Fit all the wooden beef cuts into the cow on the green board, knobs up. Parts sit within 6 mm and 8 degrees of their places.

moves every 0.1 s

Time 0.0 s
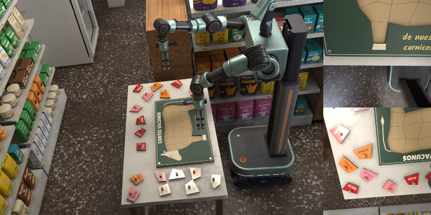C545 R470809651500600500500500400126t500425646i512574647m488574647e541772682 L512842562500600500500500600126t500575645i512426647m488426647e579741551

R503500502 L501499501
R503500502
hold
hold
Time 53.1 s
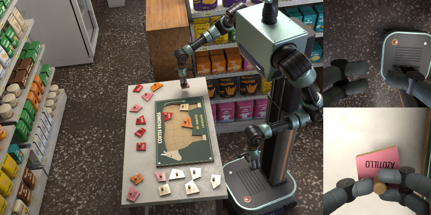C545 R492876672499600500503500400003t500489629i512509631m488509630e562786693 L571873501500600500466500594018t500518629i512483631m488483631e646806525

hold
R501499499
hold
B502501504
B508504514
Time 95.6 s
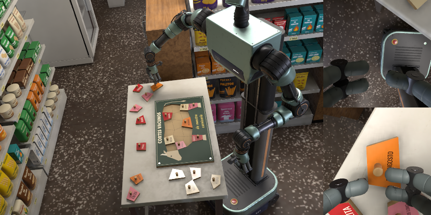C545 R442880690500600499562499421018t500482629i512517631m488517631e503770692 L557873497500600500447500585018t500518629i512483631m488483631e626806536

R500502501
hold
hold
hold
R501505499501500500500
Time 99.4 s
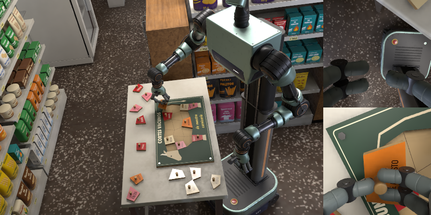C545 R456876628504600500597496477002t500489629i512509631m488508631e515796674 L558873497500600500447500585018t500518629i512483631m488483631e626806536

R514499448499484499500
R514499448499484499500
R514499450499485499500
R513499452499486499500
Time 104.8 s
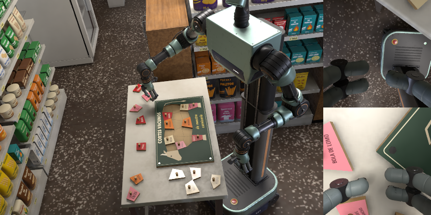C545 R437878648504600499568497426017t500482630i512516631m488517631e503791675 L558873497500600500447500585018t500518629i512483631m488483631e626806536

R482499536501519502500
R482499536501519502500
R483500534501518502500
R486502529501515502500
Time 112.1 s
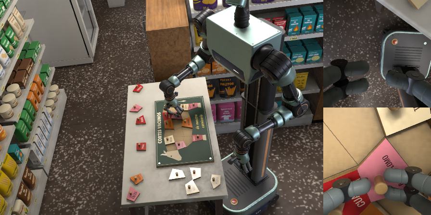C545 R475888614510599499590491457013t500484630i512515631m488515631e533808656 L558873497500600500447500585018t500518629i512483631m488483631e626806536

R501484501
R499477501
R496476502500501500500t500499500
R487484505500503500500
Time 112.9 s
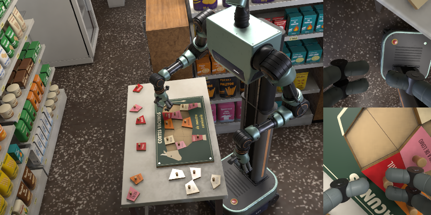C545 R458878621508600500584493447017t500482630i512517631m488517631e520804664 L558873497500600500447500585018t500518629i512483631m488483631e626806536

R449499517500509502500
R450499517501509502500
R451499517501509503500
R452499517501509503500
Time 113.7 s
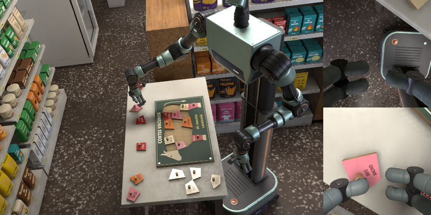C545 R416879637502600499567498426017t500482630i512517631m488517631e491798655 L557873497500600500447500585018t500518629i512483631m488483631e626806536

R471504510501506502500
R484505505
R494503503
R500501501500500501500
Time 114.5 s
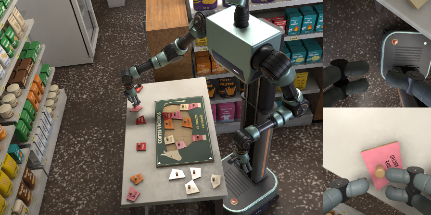C545 R409881639500600500564500424017t500482630i512517631m488517631e483795650 L557873497500600500447500585018t500518629i512483631m488483631e626806536

R502512499t500501500i500499500
R502515499t500503499i500498499m500498499
R501515500t500503500i500496500m500497500
R501512500t500501499i500499499m500499499
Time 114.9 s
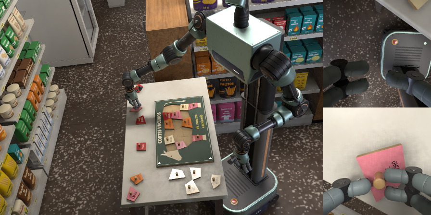C545 R410888639500600500564500423013t500485629i512515631m488515630e481795645 L557873497500600500447500585018t500518629i512483631m488483631e626806536

R501507500t500501500i500499500m500499500
R501503500t500499500
R501500500t500501500i500498500m500499500
hold
Rt500503500i500497500m500497500
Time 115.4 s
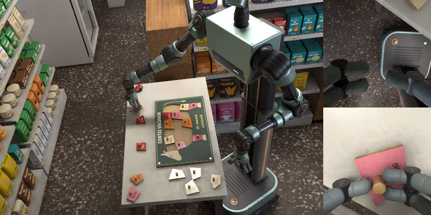C545 R410890639500600500564500424011t500485629i512513630m488514630e480795643 L557873497500600500447500585018t500518629i512483631m488483631e626806536

Rt500504500i500495500m500496500
Rm500496501
Rt500504500i500495500m500496500
Rt500499500i500500501m500496500
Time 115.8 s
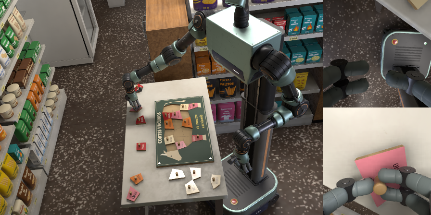C545 R410890639500600500564500424003t500489629i512509631m488510631e480795643 L557873497500600500447500585018t500518629i512483631m488483631e626806536

Ri500501500m500498500
Rt500501499i500499499m500499499
hold
R501498500i500498499
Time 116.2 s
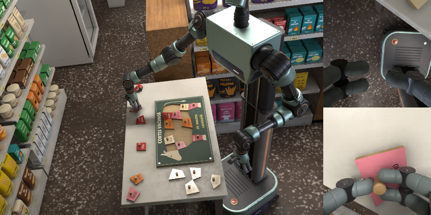C545 R410890639500600500564500424003t500488629i512509630m488509630e480795643 L557873497500600500447500585018t500518629i512483631m488483631e626806536

R501492500
R502485500
R505476497500499500500m500499500
R510472491499498500500
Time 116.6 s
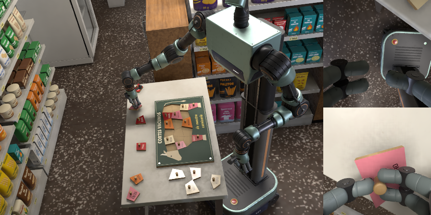C545 R411882638500600500565500424003t500489629i512509630m488509630e483796648 L557873497500600500447500585018t500518629i512483631m488483631e626806536

R519475481499495499500
R529482471499493498500
R536490463498492497500
R538496461497491497500
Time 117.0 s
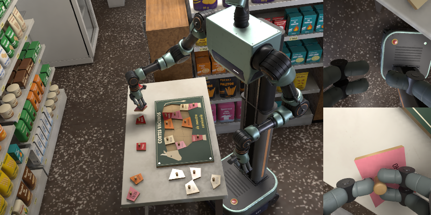C545 R422876625503600498572497431003t500489629i512509630m488509631e492800653 L557873497500600500447500585018t500518629i512483631m488483631e626806536

R538499461497490497500
R539500460498490497500
R540499460498490497500
R539499461497490497500
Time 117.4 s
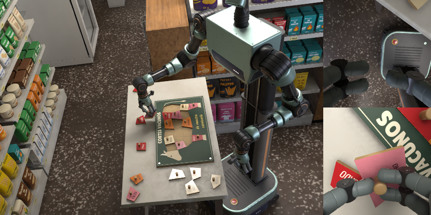C545 R438876607507600495581491443003t500489629i512509630m488509631e502806647 L557873497500600500447500585018t500518629i512483631m488483631e626806536

R539499461497490497500
R539499461497491497500
R539499461497491497500
R538499461497491498500
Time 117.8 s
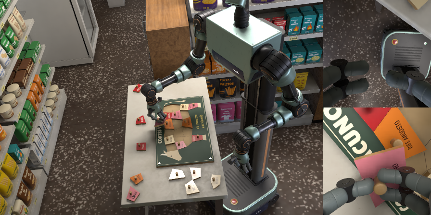C545 R453876590512599492588486455003t500489629i512509630m488509631e512812637 L557873497500600500447500585018t500518629i512483631m488483631e626806536

R534500465497491498500
R529501471497493498500
R518506482498495499500
R510512491
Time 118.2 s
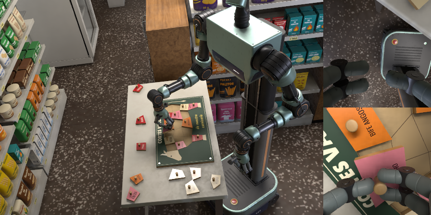C545 R463878579514599490592483464003t500489629i512509630m488509631e521814627 L558873496500600500447500585018t500518629i512483631m488483631e626806536

R504515498
R501513500
R500507501
hold
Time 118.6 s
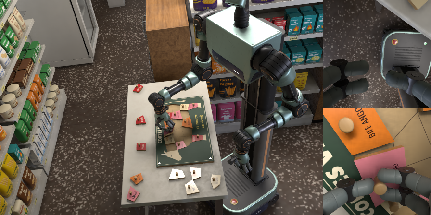C545 R463883579514599490592483464003t500489629i512509630m488509631e522814626 L557873497500600500447500585018t500518629i512483631m488483631e626806536

hold
hold
R501502501499499499500
R500505502499498499500
R500504502
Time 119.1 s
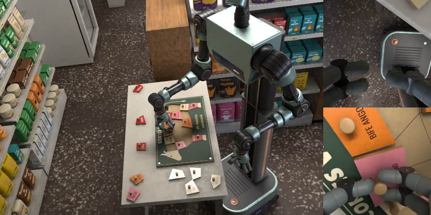C545 R463884579515598490592482465003t500489629i512509630m488509631e521814626 L558873496500600500447500585018t500518629i512483631m488483631e626806536

R500502501
R500501501
Ri500499500
R500500501501500502500m500498499
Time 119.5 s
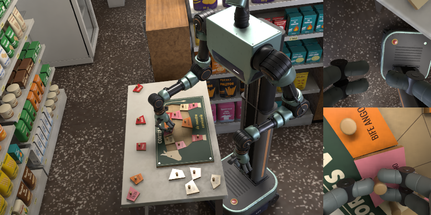C545 R463885579515598490592482465003t500489629i512509631m488509631e521814626 L558873496500600500447500585018t500518629i512483631m488483631e626806536

R501502500503500503500
R502503500504500504500
R502503499504500505500
R502503500504500505500
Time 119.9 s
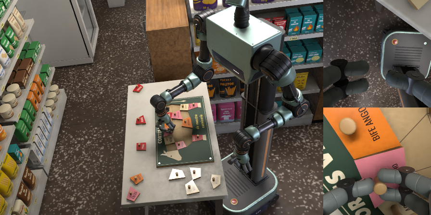C545 R463887579509599495593490465003t500489629i512509631m488509630e523814624 L558873496500600500447500585018t500518629i512483631m488483631e626806536

R501502500504500504500
R501502500
R500503500
Rm500499500
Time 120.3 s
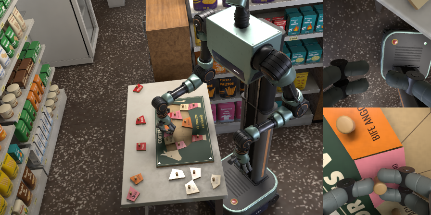C545 R463888579507600498593493464003t500489629i512509631m488509630e525814622 L558873496500600500447500585018t500518629i512483631m488483631e626806536

Rt500499500i500501500m500501500
Rt500497500i500503500m500502500
R501499500t500496500i500504500m500504500
Rt500496500i500504500m500504500
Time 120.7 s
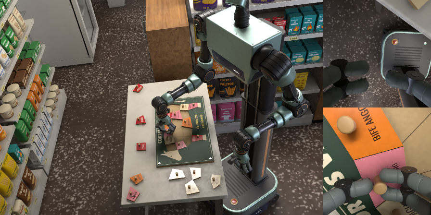C545 R463888579507600498593493464007t500486629i512511631m488511631e525814622 L558873496500600500447500585018t500518629i512483631m488483631e626806536

Rt500498500i500504500m500504500
hold
hold
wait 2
R501493501t500498501i500502500m500502500
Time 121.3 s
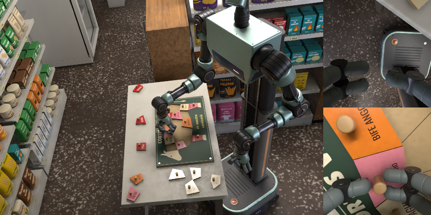C545 R463888579507600498593493464013t500484629i512515631m488515631e525814621 L558873496500600500447500585018t500518629i512483631m488483631e626806536

R501485501
R501478501t500498500i500502500m500502500
R501475501
R501478501
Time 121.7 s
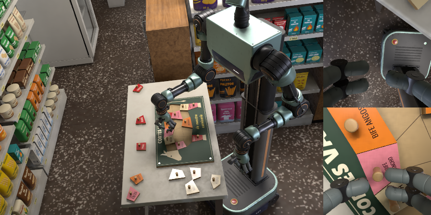C545 R463880579507600498593493464017t500482629i512517631m488517631e526814622 L558873496500600500447500585018t500518629i512483631m488483631e626806536

R500485500
R500493500
hold
hold
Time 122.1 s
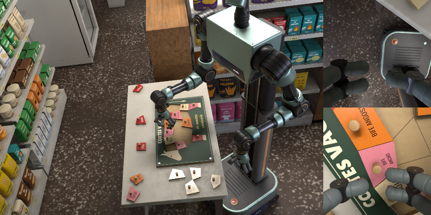C545 R463876579507600498593493464017t500482629i512517631m488517631e526814622 L558873496500600500447500585018t500518629i512483631m488483631e626806536

B500499500
B502491500
B506477500
B508467500
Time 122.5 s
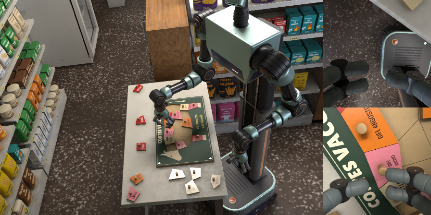C545 R460876582506600499593494464017t500482629i512517631m488517631e523814625 L555874499500600500447499585018t500518629i512483631m488483631e623806539

B508468500
B505481500
hold
hold
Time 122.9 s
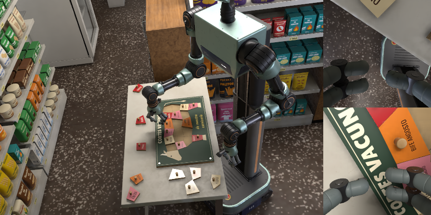C545 R451877590508600498593492464017t500482629i512517631m488517631e516814632 L546873507501600499447501585018t500518629i512483631m488483631e616806545

hold
hold
hold
hold
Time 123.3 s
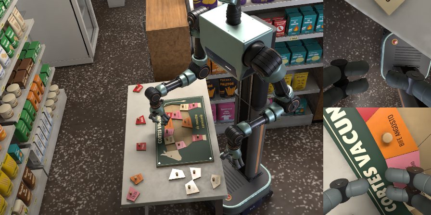C545 R454876587507600499593493464017t500482629i512517631m488517631e517814631 L549874505500600500447500585018t500518629i512483631m488483631e617806544

hold
hold
R503498498500500501500
hold
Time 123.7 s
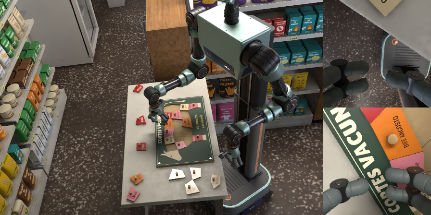C545 R453876588506600498593493464017t500482629i512517631m488517631e517814631 L548873505500600500447500585018t500518629i512483631m488483631e617806545

R501499502500500500500
R498500506500501499500
R494500512500502500500
R489500523500505500500
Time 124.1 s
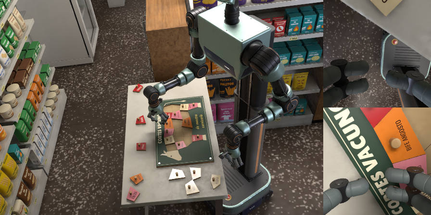C545 R452877591507600498592493462017t500482629i512517631m488517631e516814633 L548873505500600500447500585018t500518629i512483631m488483631e617806545

R485500535501508500500
R481500544501510501500
R479500549500510501500
R477500551500510501500
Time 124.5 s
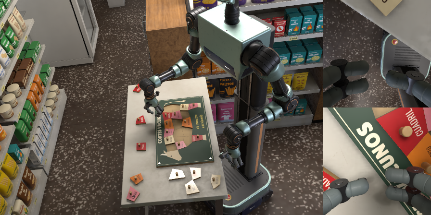C545 R444877610506600498586494450017t500482629i512517631m488517631e509812650 L548873505500600500447500585018t500518629i512483631m488483631e617806545

R477500551501511501500
R477501550501511501500
R478501549501511501500
R478501549501511501500
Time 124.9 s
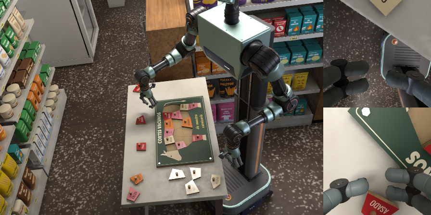C545 R435878631504600499577496436017t500482629i512517631m488517631e501804669 L548873505500600500447500585018t500518629i512483631m488483631e617806545

R478500549500511501500
R478500549500510501500
R478500549501510501500
R478500549501511501500
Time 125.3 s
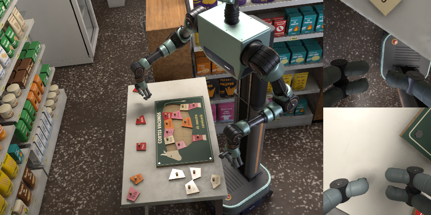C545 R426878652503600499566497425017t500482629i512517631m488517631e494794681 L548873506500600500447500585018t500518629i512483631m488483631e617806545

R479500548501511501500
R478500549501510501500
R478499549501510502500
R478499548501511502500
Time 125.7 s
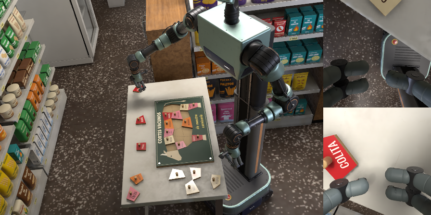C545 R417878673502600500554499416017t500482629i512517631m488517631e488787686 L548873506500600500447500585018t500518629i512483631m488483631e617806545

R479500546501510502500
R483502537500508501500
R489504527500506501500
R494505514
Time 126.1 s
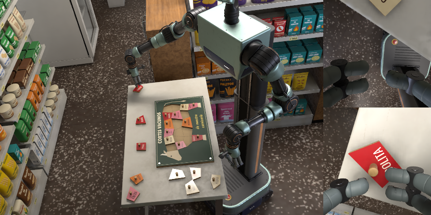C545 R411880688500600499545499410017t500482629i512517631m488517631e482785683 L548873506500600500447500585018t500518629i512483631m488483631e617806545

R499504505501501501500
R501501501
hold
hold
hold
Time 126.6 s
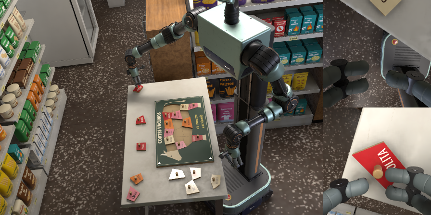C545 R411881689500600500544500410017t500482629i512517631m488517631e481785682 L548873506500600500447500585018t500518629i512483631m488483631e617806545

hold
R500505500
R499512501t500501500i500499500
R500517500t500503499i500498499m500498499
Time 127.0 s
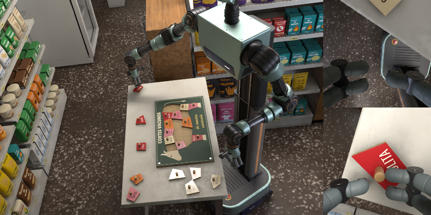C545 R410884689500600500544500410017t500483629i512517631m488517631e480787679 L548873506500600500447500585018t500518629i512483631m488483631e617806545

R501516499t500503500i500497500m500497500
R501512499i500499499m500499499
R501508499t500501500i500499500m500499500
R502503500501500500500t500499500
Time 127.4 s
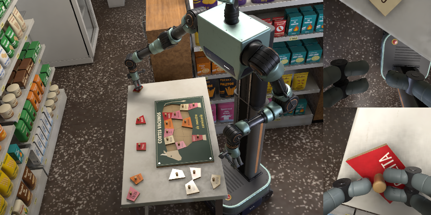C545 R410890689500600500544500410012t500485629i512515630m488515630e476789673 L548873506500600500447500585018t500518629i512483631m488483631e617806545

R502500500t500500499i500498500m500499500
Rt500501500i500499500
hold
Rt500502501i500497501m500497501
Rt500504501i500495501m500496501
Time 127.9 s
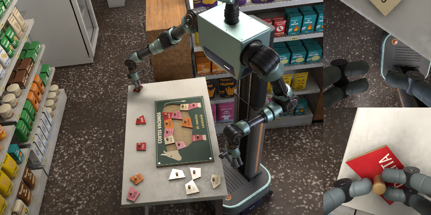C545 R411890689500600501544500410009t500486629i512513631m488513631e476789673 L548873506500600500447500585018t500518629i512483631m488483631e617806545

Ri500495500m500495500
Rt500504500i500494500m500495500
Rt500499500i500499500m500495500
Rm500498500
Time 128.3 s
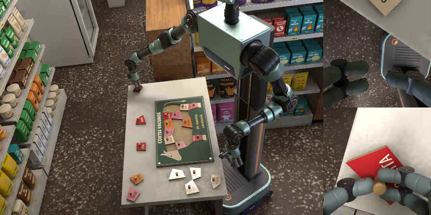C545 R411890689500600501544500410003t500488630i512509632m488508631e476789673 L548873506500600500447500585018t500518629i512483631m488483631e617806545

Rt500502498i500498498m500499499
R501498500m500500499
R501493500
R501486500
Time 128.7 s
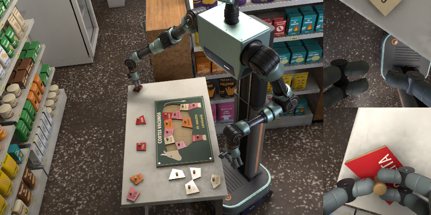C545 R410888689500600501544501410002t500489629i512509631m488509631e477789674 L548873506500600500447500585018t500518629i512483631m488483631e617806545

R504477498m500499499
R509471494500499500500
R519473485499496499500i500498499
R529480476499493499500
